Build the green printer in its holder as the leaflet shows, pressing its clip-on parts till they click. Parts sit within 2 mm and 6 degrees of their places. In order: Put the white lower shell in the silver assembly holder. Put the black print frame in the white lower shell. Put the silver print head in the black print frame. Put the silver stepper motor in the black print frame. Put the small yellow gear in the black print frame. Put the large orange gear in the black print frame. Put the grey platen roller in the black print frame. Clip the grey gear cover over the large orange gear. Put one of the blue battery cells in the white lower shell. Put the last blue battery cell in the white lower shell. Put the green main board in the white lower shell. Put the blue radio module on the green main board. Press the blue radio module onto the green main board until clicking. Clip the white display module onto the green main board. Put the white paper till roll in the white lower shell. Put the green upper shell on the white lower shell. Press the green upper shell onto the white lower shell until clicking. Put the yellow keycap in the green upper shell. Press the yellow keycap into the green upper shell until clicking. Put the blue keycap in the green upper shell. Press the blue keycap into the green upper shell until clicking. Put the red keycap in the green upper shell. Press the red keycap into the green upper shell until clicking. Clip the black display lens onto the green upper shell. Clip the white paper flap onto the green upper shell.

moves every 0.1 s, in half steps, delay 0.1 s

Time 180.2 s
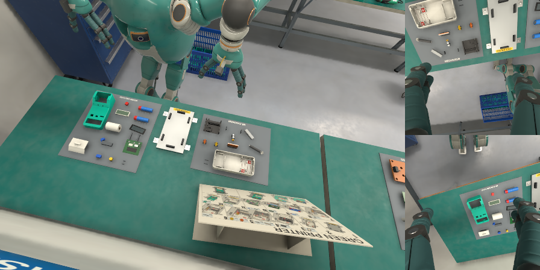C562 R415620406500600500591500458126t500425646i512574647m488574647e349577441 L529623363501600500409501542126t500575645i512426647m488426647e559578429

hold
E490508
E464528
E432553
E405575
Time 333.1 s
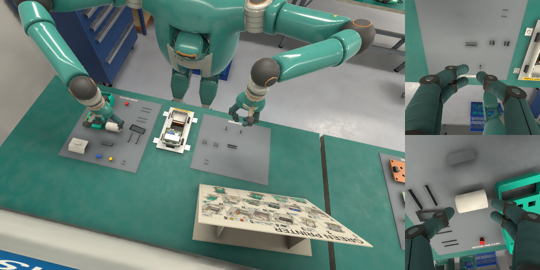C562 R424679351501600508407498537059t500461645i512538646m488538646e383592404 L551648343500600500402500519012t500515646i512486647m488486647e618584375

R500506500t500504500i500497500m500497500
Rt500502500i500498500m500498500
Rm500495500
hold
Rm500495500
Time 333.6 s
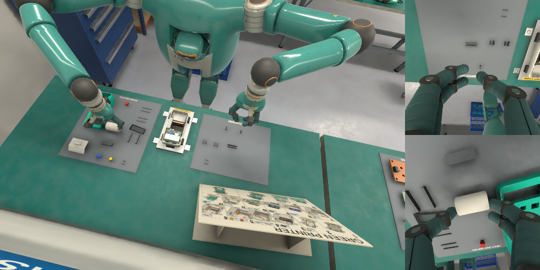C562 R424681351501600508407498537050t500466645i512534646m488533647e384593404 L551648343500600500402500519012t500515646i512486647m488486647e618584375

Rt500503500i500498500m500499500
Rt500506499i500496499m500498499
hold
Rt500506499i500494499m500497499
R500498500
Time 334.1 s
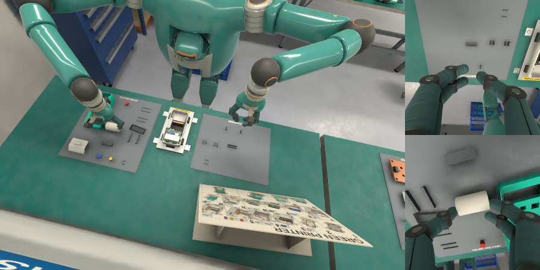C562 R424681351501600508407498537045t500468645i512534646m488527646e384593404 L551648343500600500402500519012t500515646i512486647m488486647e618584375

R500494500i500493499
R500490500
R500488500
R500486500
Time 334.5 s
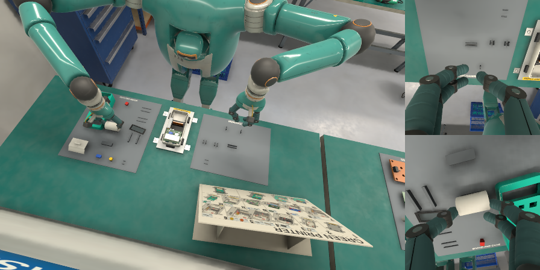C562 R424679351501600508407498537044t500469645i512534646m488526645e383592404 L551648343500600500402500519012t500515646i512486647m488486647e618584375

R502482500
R502478500
R500478500
R500488500
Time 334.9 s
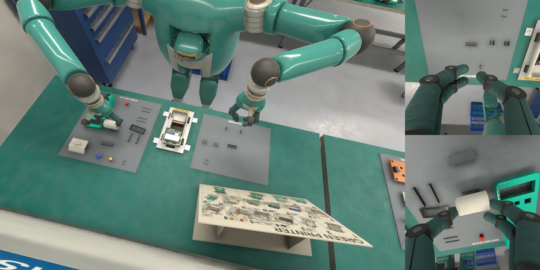C562 R424675351501600508407498537044t500469645i512534646m488526645e383591405 L551648343500600500402500519012t500515646i512486647m488486647e618584375

hold
hold
R517494505502502500500
R537488511e514488487
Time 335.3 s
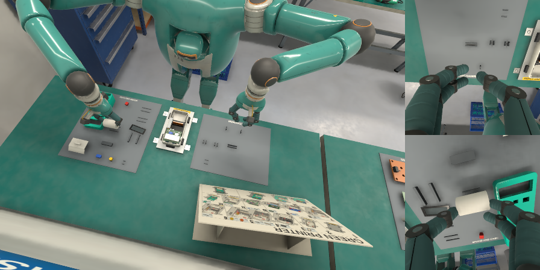C562 R425674351501600508407498537044t500469645i512534646m488526645e383590405 L551648343500600500402500519012t500515646i512486647m488486647e618584375

R558486515504500499500e520486480
R575484517504500499500e527490472
R589484519504500499500e534492465
R600482520506500499500e543490459
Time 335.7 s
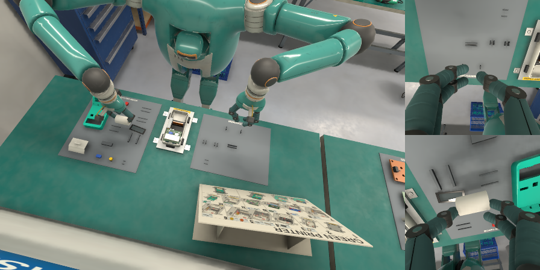C562 R439671355501599511407497537044t500469645i512534646m488526645e387588401 L551648343500600500402500519012t500515646i512486647m488486647e618584375

R607488525506502499500
R609488523505502497500
R607496525505500497500
R607500523506500499500
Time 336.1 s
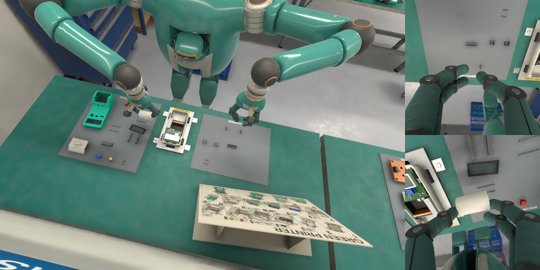C562 R462668360503599515407497538044t500469645i512534646m488526645e398587391 L551648343500600500402500519012t500515646i512486647m488486647e618584375

R602502522506500499500e569500459
R594502522505502497500
R581504518
R564508515504500497500
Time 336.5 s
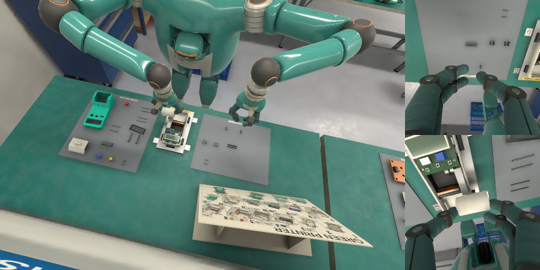C562 R484669365503598519408496538044t500469645i512534646m488526645e414587381 L551648343500600500402500519012t500515646i512486647m488486647e618584375

R542512508
R524518505
R509514502
hold
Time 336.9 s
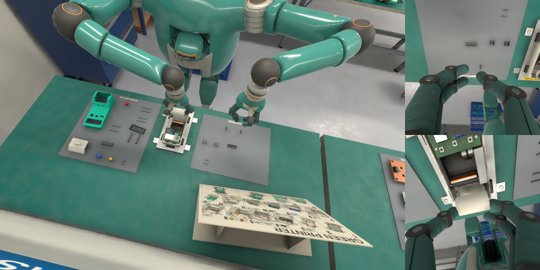C562 R493672367504598520408496538044t500469645i512534646m488526645e422590378 L551648343500600500402500519012t500515646i512486647m488486647e618584375

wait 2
R500500500
R500502502500500502500
R500504502
R502506500
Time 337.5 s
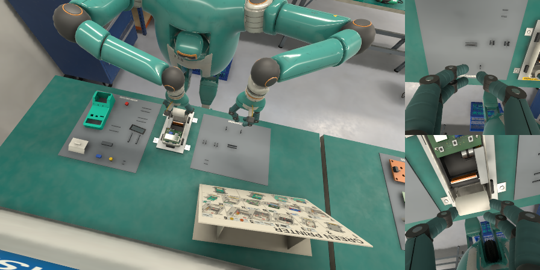C562 R493672367504598520408496538044t500469645i512534646m488526645e422591377 L551648343500600500402500519012t500515646i512486647m488486647e618584375

R500510498
R500514500
R500518500
R500518500
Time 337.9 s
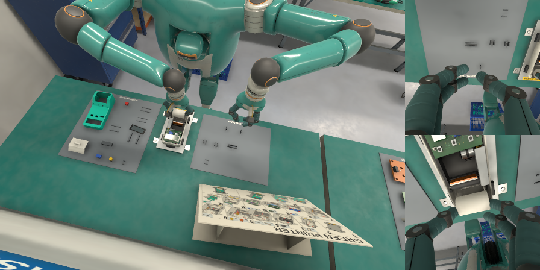C562 R493674367504598520408496538044t500469645i512534646m488526645e423592377 L551648343500600500402500519012t500515646i512486647m488486647e618584375

R500516500
R500514500
R500510500
hold
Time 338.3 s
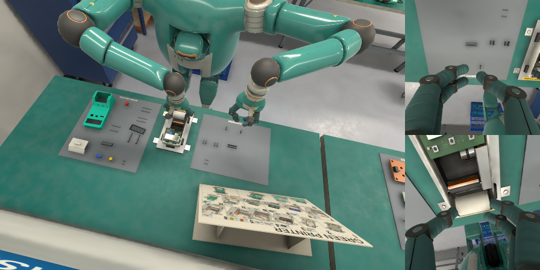C562 R493678367503598520408495538044t500469645i512534646m488526645e423594377 L551648343500600500402500519012t500515646i512486647m488486647e618584375

hold
R500500500
Rt500503500i500495500
Rt500501500i500498500
Rt500499500i500501500m500501500
Rt500498500i500502500m500502500
Rt500496500i500504500m500504500
Rt500495500i500505500m500505500
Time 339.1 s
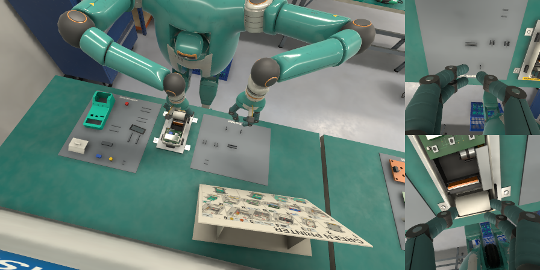C562 R493678367504598520408496538045t500469645i512535646m488527646e423594377 L551648343500600500402500519012t500515646i512486647m488486647e618584375

Rt500494500i500505500
Rt500494500i500506500
Rt500493500i500507500
Rt500493501i500506500
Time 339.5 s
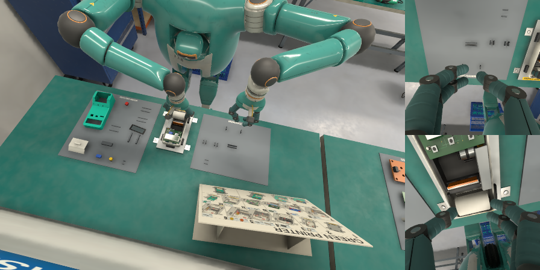C562 R493678367503598520408495538050t500467644i512538646m488531646e423594377 L551648343500600500402500519012t500515646i512486647m488486647e618584375

Rt500493501i500501500
R502500500t500492501i500496500
Ri500495500
R504498499t500492501
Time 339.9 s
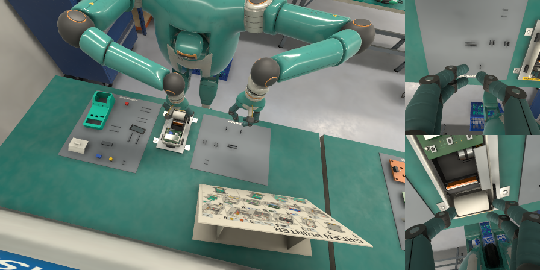C562 R492678367503598520408495538053t500465644i512539646m488531646e423594377 L551648343500600500402500519012t500515646i512486647m488486647e618584375

Rt500497500m500503500
Rt500502500m500504500
Rt500503500m500504501
Rt500503500m500503501
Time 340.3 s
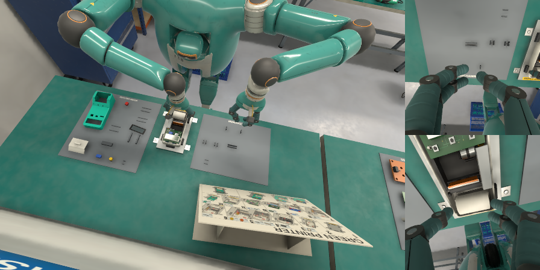C562 R493678367504598520408496538058t500460645i512537646m488534646e423594377 L551648343500600500402500519012t500515646i512486647m488486647e618584375

R500498500
R500494500
R500486500
R498480500t500496500i500504500m500505500
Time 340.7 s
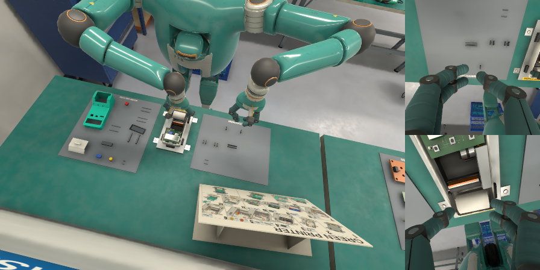C562 R493677367504598520408496538057t500462645i512537646m488536646e423594377 L551648343500600500402500519012t500515646i512486647m488486647e618584375

R484478501498500500500t500487500i500513500m500513500
R467480501498498500500t500481500i500519500m500519500
R441484502496494499500i500515500
R419488504494494499500t500492500e431480532
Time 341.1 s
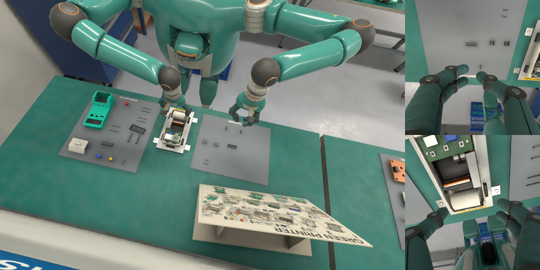C562 R488672368503598519407496537086t500448645i512551647m488550647e419591378 L551648343500600500402500519012t500515646i512486647m488486647e618584375

R399490506494492499500e419478545
R389490506494490501500e412480557
R385490507492490502500e412482567
R385492507492490502500e417486572
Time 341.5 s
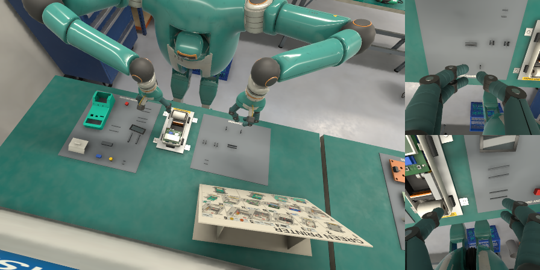C562 R465670368503599513405498531095t500443645i512555646m488555647e401586389 L551648343500600500402500519012t500515646i512486647m488486647e618584375

R385494507492490502500e422494577
R385498507494490501500e429494582
R385502507492490502500
R387506507492492502500
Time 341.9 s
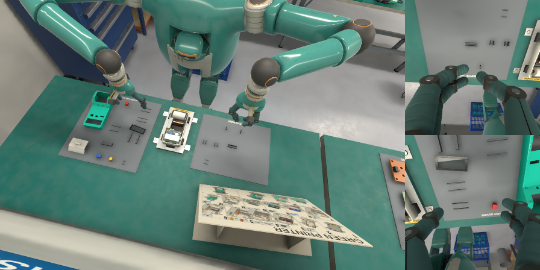C562 R439669370502600508403500524095t500443645i512556646m488555647e384584406 L551648343500600500402500519012t500515646i512486647m488486647e618584375

R389510506494492501500
R397510505495492503500
R413510505495492503500
R427508505494494501500
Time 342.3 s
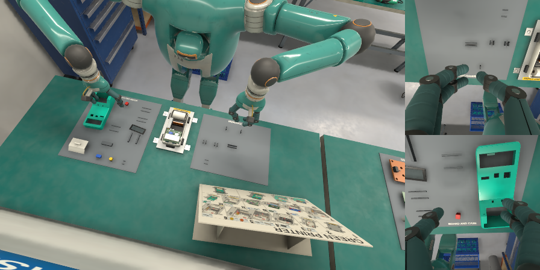C562 R415671371501600503402500517095t500443645i512556646m488555647e373585424 L551648343500600500402500519012t500515646i512486647m488486647e618584375

R445508503496496501500
R464508501498496502500
R482504500
R494502499498500500500
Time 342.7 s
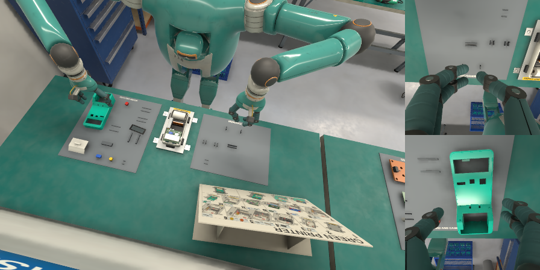C562 R405673372500600500401500514095t500443645i512556646m488555647e370586432 L551648343500600500402500519012t500515646i512486647m488486647e618584375

hold
hold
R502516500e502500489
R502536500e504504481
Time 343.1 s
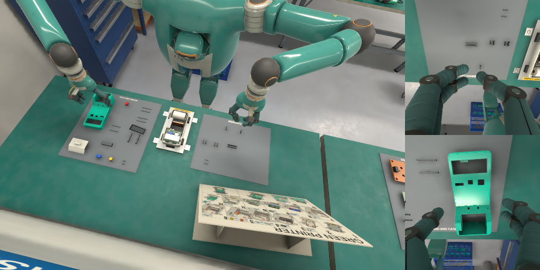C562 R404673372500600499401500514095t500443645i512556646m488555647e370586433 L551648343500600500402500519012t500515646i512486647m488486647e618584375

R500546498
R500546498
R500536500
R500524502t500507500i500495500m500496500
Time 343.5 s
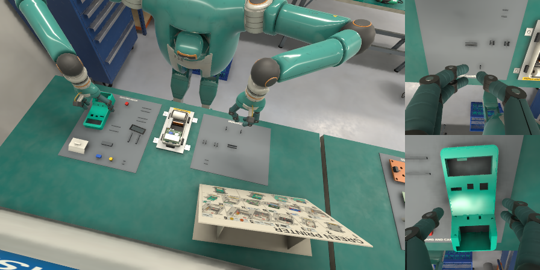C562 R404683371500600500401500514095t500443645i512556646m488555647e371588429 L551648343500600500402500519012t500515646i512486647m488486647e618584375

R500512502t500514500i500487500m500488500
R500504500i500487500m500488500
Ri500487500m500488500
Rt500492500i500499500m500499500
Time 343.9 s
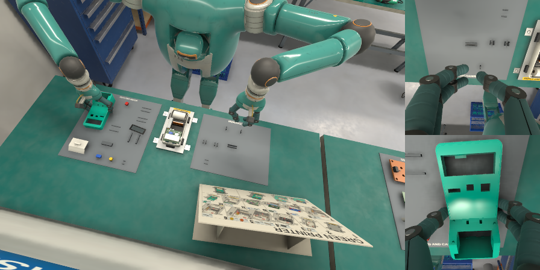C562 R404685372500600500401500514075t500454646i512546646m488546647e371589428 L551648343500600500402500519012t500515646i512486647m488486647e618584375

Rt500497500i500498500m500498500
Rt500505500i500496500m500496500
Rt500513499i500489499m500489499
Ri500489499
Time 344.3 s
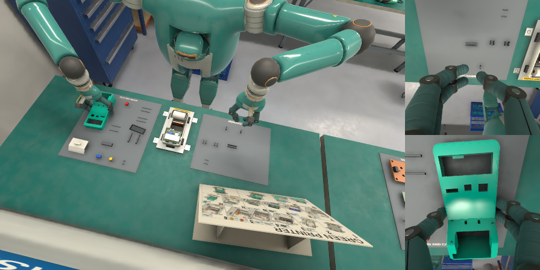C562 R404685372500600500401500514075t500451646i512543646m488544647e371589428 L551648343500600500402500519012t500515646i512486647m488486647e618584375

Rt500511499i500488499m500489499
hold
R500498500t500512500
R500494500
R500490500
R500488500
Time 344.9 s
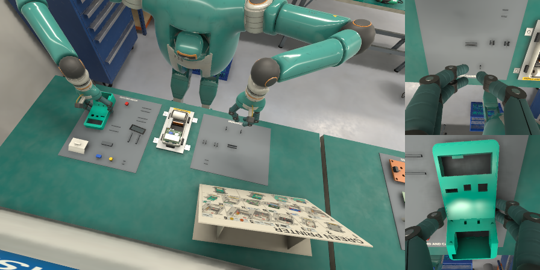C562 R404685372500600500401500514073t500451645i512542646m488542646e371589428 L551648343500600500402500519012t500515646i512486647m488486647e618584375

R500486500
R500482500502500502500
R500480500
R502480500500500500500
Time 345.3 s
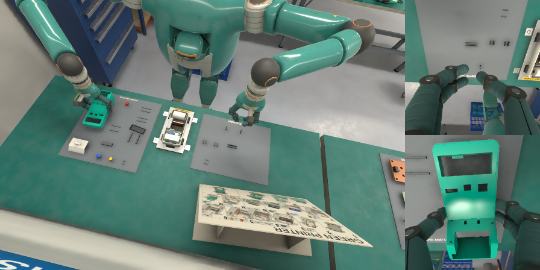C562 R404681372499600500401499514073t500451645i512542646m488542646e371588429 L551648343500600500402500519012t500515646i512486647m488486647e618584375

R500488500
R500496500
hold
hold
R518494496
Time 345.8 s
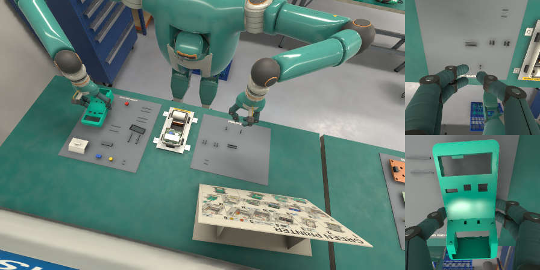C562 R404679372499600500401499514073t500451645i512542646m488542646e371587430 L551648343500600500402500519012t500515646i512486647m488486647e618584375

R540488494
R563484487500502500500
R578482484
R594480481500502500500e532492434
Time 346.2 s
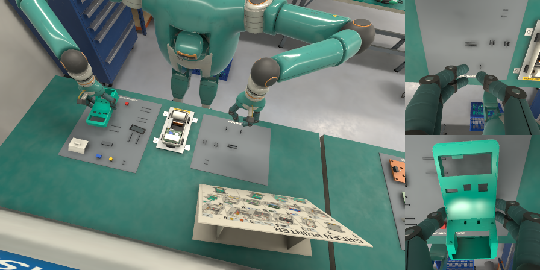C562 R413677370499600500401499515073t500451645i512542646m488542646e372587426 L551648343500600500402500519012t500515646i512486647m488486647e618584375

R604480479e542490424
R610482478500502498500e549494421
R612486477500504498500e557500419
R612490477e565500419
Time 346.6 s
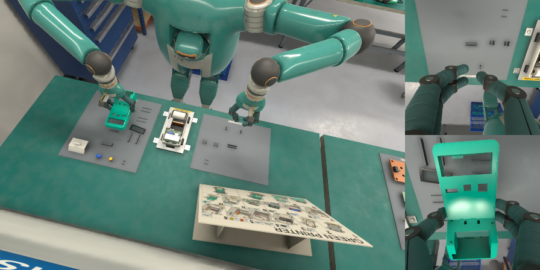C562 R435672366499600500401499516073t500451645i512542646m488542646e381585410 L551648343500600500402500519012t500515646i512486647m488486647e618584375

R612492477
R610500478500502498500
R610500478
R606500478498502500500
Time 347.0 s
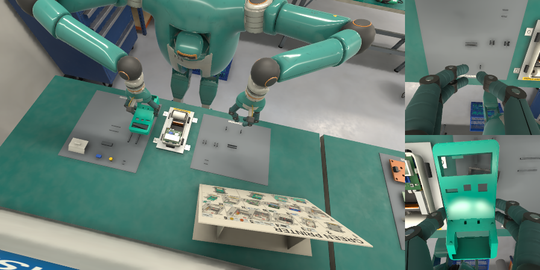C562 R460671361499600500402499518073t500451645i512542646m488542646e396586392 L551648343500600500402500519012t500515646i512486647m488486647e618584375

R598500480498502500500e586502450
R586502482500502498500
R569504486500502498500
R547510490
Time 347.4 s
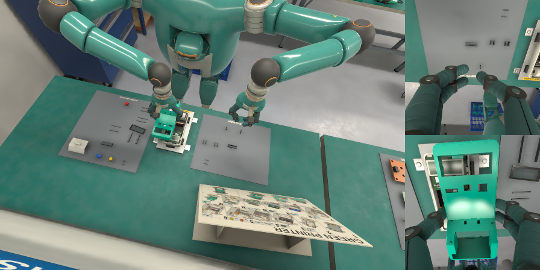C562 R482671356499600499402499520073t500451645i512542646m488542646e415588381 L551648343500600500402500519012t500515646i512486647m488486647e618584375

R527514494
R512512498
hold
hold
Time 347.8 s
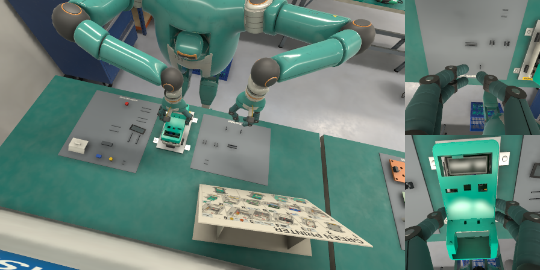C562 R489674355500600499402500520073t500451645i512542646m488542646e421590378 L551648343500600500402500519012t500515646i512486647m488486647e618584375

hold
hold
R500502500
R500504500
R500506500
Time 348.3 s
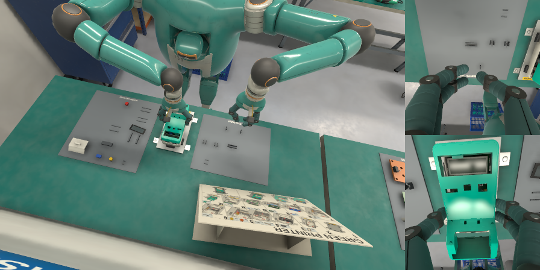C562 R489674355500600499402500520073t500451645i512542646m488542646e421591378 L551648343500600500402500519012t500515646i512486647m488486647e618584375

R500508500
R500510500
R500512500
R500510500
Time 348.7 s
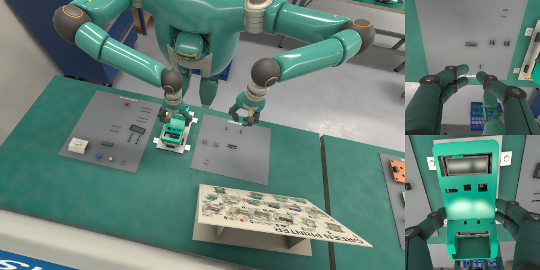C562 R489676355500600499402500520073t500451645i512542646m488542646e421592378 L551648343500600500402500519012t500515646i512486647m488486647e618584375

R500506500
hold
hold
R500502500500500502500t500506500i500495500m500495500
R500500500t500501500i500500501m500500501
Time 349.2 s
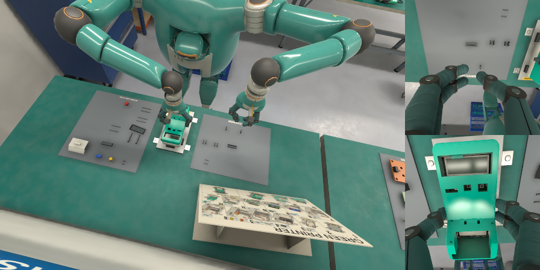C562 R489677355500600499402500520073t500451645i512542646m488542646e422592377 L551648343500600500402500519012t500515646i512486647m488486647e618584375

Rt500498500i500502500m500502500
Rt500497500i500502500m500503500
Rt500496500i500503500m500504500
Rt500496500i500506500m500506500
Rt500499500
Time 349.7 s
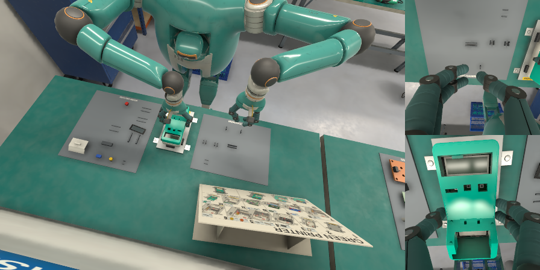C562 R489677355499600499402499520079t500448645i512544647m488545647e422592377 L551648343500600500402500519012t500515646i512486647m488486647e618584375

Rt500502500
hold
Ri500501500
R500498500
R500494500
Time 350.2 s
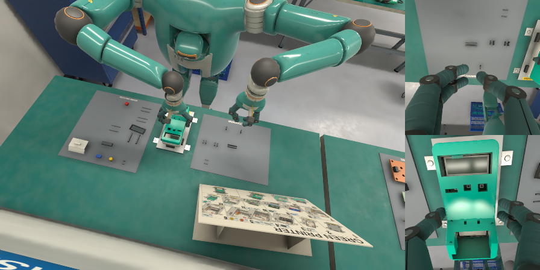C562 R489677355499600499402499520084t500449645i512549647m488550647e422592377 L551648343500600500402500519012t500515646i512486647m488486647e618584375

R500490500
R500486500
R499482496
R500478490
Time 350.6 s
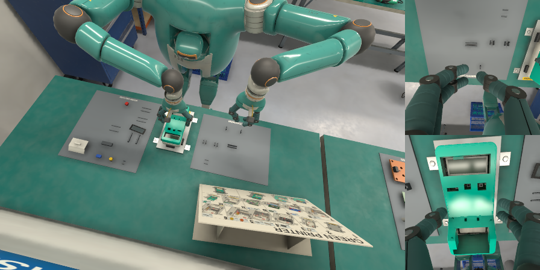C562 R489675355499600499402499520084t500449645i512549647m488550647e422591377 L551648343500600500402500519012t500515646i512486647m488486647e618584375

R500482488t500509500i500492500m500492500
R501492494t500512500i500488500m500488500
Rt500511500i500488500m500488500
Ri500489500m500488500
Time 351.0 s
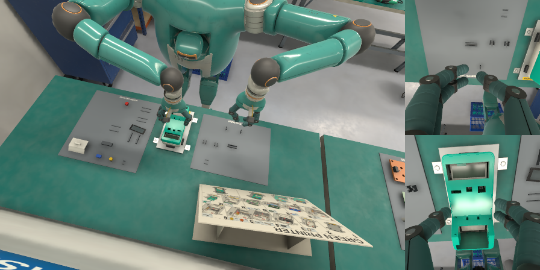C562 R489672353499600499402499520067t500457645i512541647m488541647e422590378 L551648343500600500402500519012t500515646i512486647m488486647e618584375

Rt500503500i500495500m500495500
Rt500504500i500495500m500495500
Rt500505500
Rt500505500
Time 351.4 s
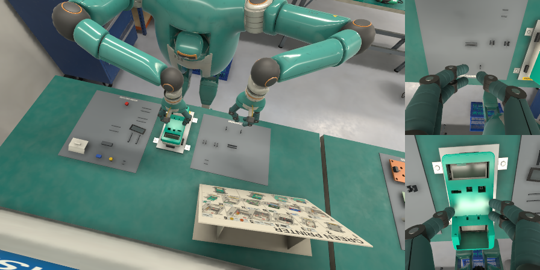C562 R489672353499600499402499520054t500463645i512534647m488534647e422590378 L551648343500600500402500519012t500515646i512486647m488486647e618584375

Rt500510498i500492498m500492498
Rt500502500i500499500m500499500
R500502500i500501500m500501500
R500506500t500497501
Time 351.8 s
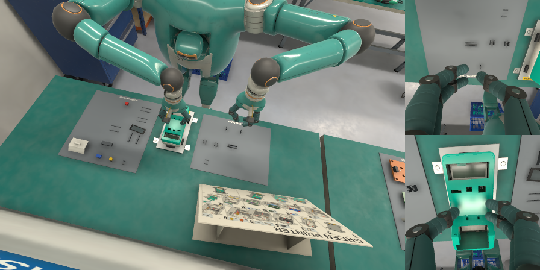C562 R489672353499600499402499520043t500469645i512529646m488529646e422590378 L551648343500600500402500519012t500515646i512486647m488486647e618584375

R500510498
R500512498
R500514500
R498520500t500499500
